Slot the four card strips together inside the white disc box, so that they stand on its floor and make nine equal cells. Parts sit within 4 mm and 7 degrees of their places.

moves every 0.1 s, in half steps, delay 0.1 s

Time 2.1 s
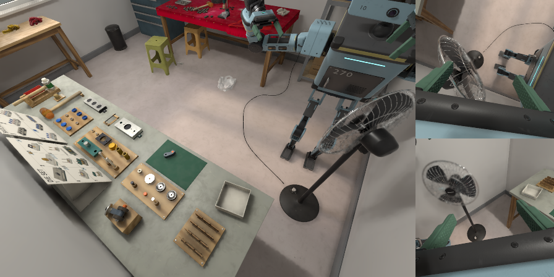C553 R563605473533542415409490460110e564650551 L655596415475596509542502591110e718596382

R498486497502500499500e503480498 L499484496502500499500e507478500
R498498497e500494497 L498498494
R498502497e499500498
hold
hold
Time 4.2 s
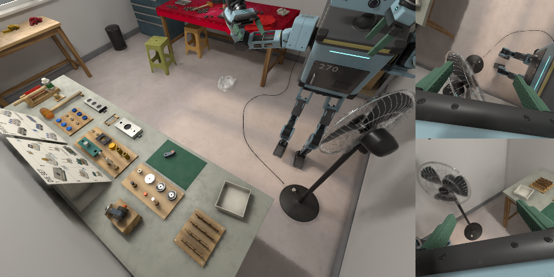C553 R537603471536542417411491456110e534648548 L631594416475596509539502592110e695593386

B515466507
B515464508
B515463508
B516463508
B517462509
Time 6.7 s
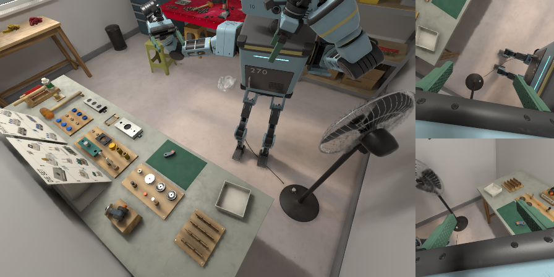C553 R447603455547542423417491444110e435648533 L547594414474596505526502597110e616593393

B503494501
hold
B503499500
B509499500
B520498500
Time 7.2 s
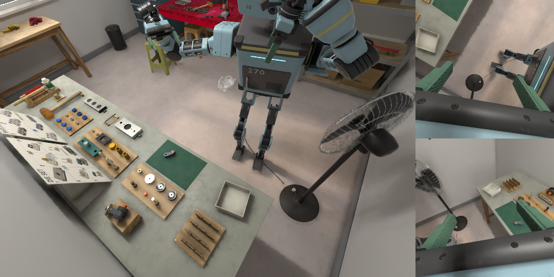C553 R445603454547542423417490444110e432648531 L545594413474596505526502597110e614593392

B531497499
B540496499
B548495498
B555494498
B560494498
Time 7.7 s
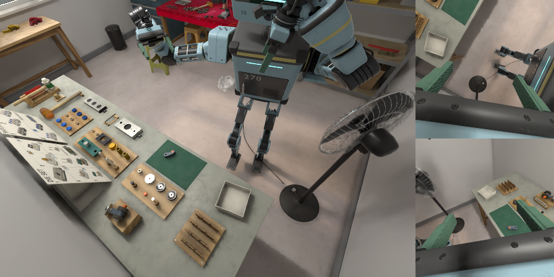C553 R434603434547542422417491445110e422648511 L534594392474596505526502597110e603593371

R498502497 B563494498
B565494498
B566494498
B564494498
B560494498
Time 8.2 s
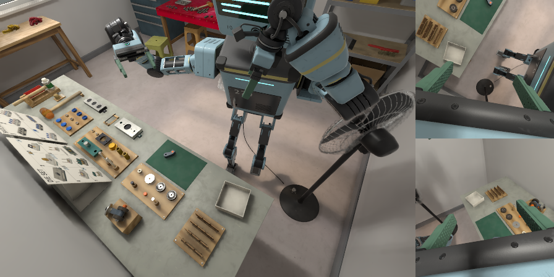C553 R417603402546542422417491445110e406648479 L517594359474596506527502596110e586593338

B555495498
B549496498
B541496499
B532497499
B523498499
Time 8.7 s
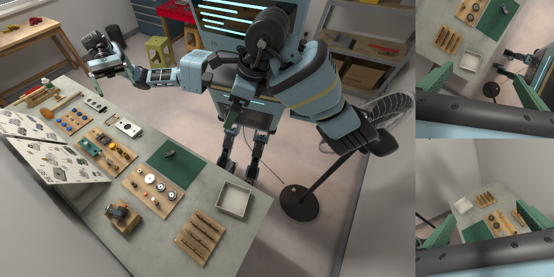C553 R405604379546542422416491446110e395648458 L505594336474596506528501596110e573593315

B513499499
hold
hold
hold
hold
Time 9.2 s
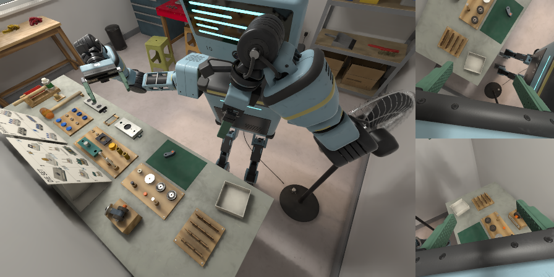C553 R404603378546542422416491446110e393648455 L504594335474596506528502596110e572593312

hold
hold
hold
hold
hold
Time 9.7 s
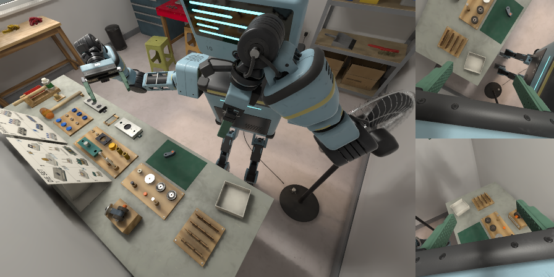C553 R404603378546542422416491446110e393648455 L503594334474596506528502596110e572593312

L499504496503500500500
L497508492508498501500
L496514488515496504500
L497520482521494504500
L496524478528494504500
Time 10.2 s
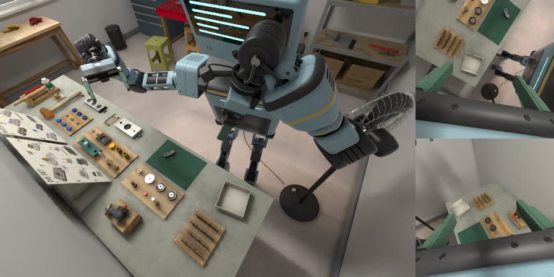C553 R404603378546542422416491446110e393648455 L503597332472595515525492596110e573598310

L495528474534492505500
L495536466538488507500
L495542464542486506500
L496546458546484505500
L496550455551480504500
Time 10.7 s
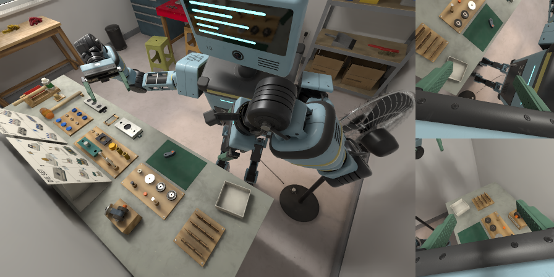C553 R404603378546542422416491446110e393648455 L501607322463581545516457589110e578616304

L497556450554478505500e535584486
L502560446555476506500
L505564444555474503500
L508570441556472501500
L510574440556470501500
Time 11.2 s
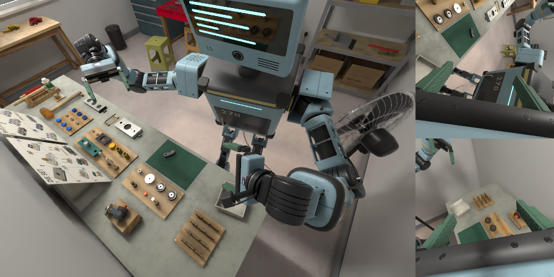C553 R404603378546542422416491446110e393648455 L502624307446548569500418557110e588641302

L516580438554468499500
L521582441552468499500e551576521
L525584443549470498500e551568524
L527586447546472495500e546562528
L528586451544472495500e543558530
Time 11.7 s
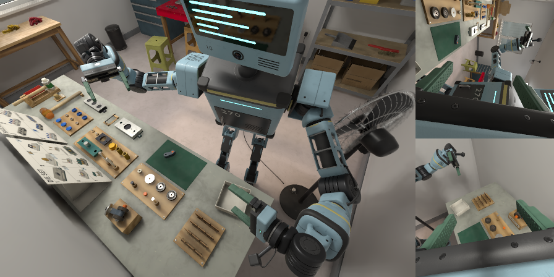C553 R404603378546542422416491446110e393648455 L508647291426514565489401508110e601662309

L532578456538472494500
L532576463534476495500
L531568469531478494500
L528558474525482493500
L523548480519486495500
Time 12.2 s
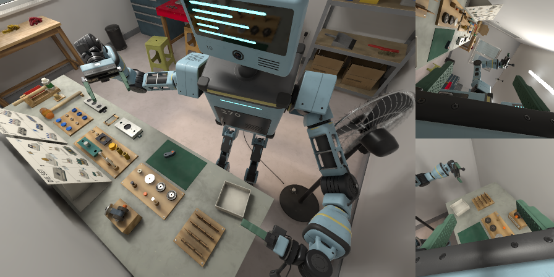C553 R404603378546542422416491446110e393648455 L517667281413500549486405474110e610673317

L518538487515488496500
L513524490510492497500e516504508
L506510495
hold
hold
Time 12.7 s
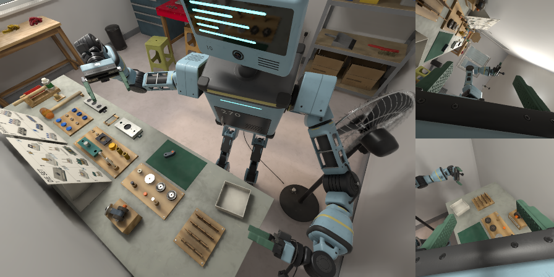C553 R404603378546542422416491446110e393648455 L520672279410497544486407465110e613675319

L498500501
hold
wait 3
R498504497
R497508492500500497500
R495512486501500494500
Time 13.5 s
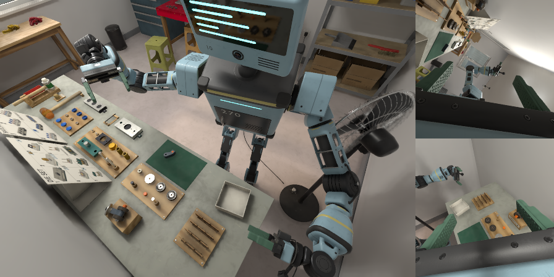C553 R403605376546542422416492446110e393648455 L520672279410497544486407466110e613675319

R494516482502500493500e499512488
R491520479504502492500e498516481
R491524474504502492500e500516483
R491530469503500490500e501518484
R495536464504500489500e501524479
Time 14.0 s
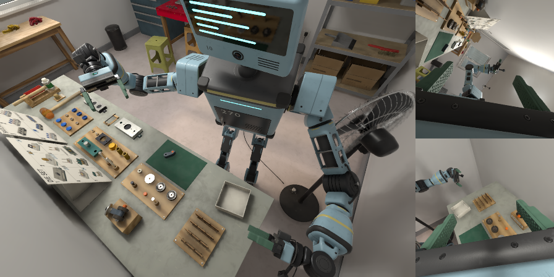C553 R401612369549540423416501446110e393652451 L520673279410497544486407466110e613675319

R496538458506500488500e501522474
R498540454506500488500e501520472
R501546449507498490500e501524469
R508548444507498490500e502524463
R514552439509496488500e503524460
